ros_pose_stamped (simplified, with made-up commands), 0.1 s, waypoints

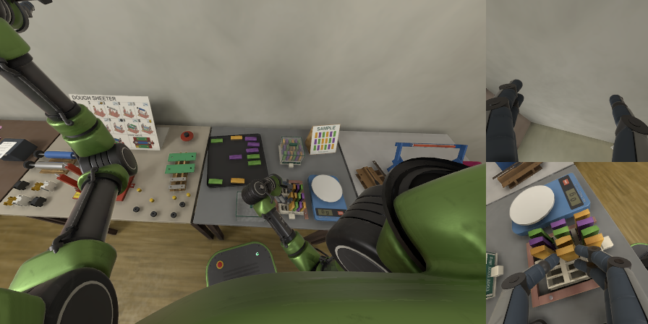R 323 -288 75, -22 -64 -74, -86 49 -16, 22, tips 0 -20 145, 12 20 146, -12 17 146. L 714 346 728, 94 17 28, 26 16 -95, 126, tips 0 75 145, 12 -74 147, -12 -74 147. Base. Head -14 57. Camera 101 -16 781, 53 -13 -84, -24 -97 0
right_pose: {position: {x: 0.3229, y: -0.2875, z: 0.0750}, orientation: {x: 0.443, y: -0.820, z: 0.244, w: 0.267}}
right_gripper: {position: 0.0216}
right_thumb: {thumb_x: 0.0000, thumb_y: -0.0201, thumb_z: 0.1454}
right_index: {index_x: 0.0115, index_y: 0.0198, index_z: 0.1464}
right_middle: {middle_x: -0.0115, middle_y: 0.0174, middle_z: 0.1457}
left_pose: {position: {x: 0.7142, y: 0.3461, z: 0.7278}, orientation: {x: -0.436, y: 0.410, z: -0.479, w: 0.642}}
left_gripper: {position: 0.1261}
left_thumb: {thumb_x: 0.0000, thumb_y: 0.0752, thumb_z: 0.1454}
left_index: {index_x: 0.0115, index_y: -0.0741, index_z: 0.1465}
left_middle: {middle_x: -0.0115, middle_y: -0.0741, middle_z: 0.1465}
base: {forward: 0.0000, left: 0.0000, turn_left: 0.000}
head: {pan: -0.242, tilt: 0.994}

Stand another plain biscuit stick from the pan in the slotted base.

right_pose: {position: {x: 0.3228, y: -0.2875, z: 0.0748}, orientation: {x: 0.443, y: -0.820, z: 0.243, w: 0.267}}
right_gripper: {position: 0.0184}
right_thumb: {thumb_x: 0.0000, thumb_y: -0.0177, thumb_z: 0.1447}
right_index: {index_x: 0.0115, index_y: 0.0178, index_z: 0.1459}
right_middle: {middle_x: -0.0115, middle_y: 0.0177, middle_z: 0.1458}
left_pose: {position: {x: 0.7140, y: 0.3459, z: 0.7279}, orientation: {x: -0.438, y: 0.412, z: -0.477, w: 0.640}}
base: {forward: 0.0002, left: 0.0004, turn_left: 0.001}
head: {pan: -0.240, tilt: 0.994}
